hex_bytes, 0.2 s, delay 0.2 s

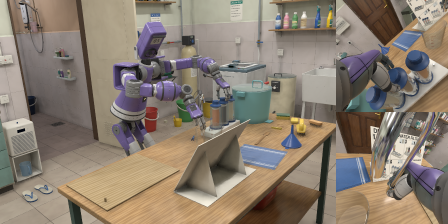R 161 564 1602, 27 96 5, 15 1 -99, 12, tips 14 31 124, 24 57 126, 5 57 125, -10 43 56. L 348 513 2028, 0 100 0, -61 0 80, 57, tips 15 -11 124, 23 -82 125, 6 -82 126, -10 -40 65. Base. Camera 742, -2 28 96, 100 5 0

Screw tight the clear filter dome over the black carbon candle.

800800800800800800FFF8008008008008008008008008008008008007FF7F97FE8087FD31A685800800800800800800800800800800800800800800800
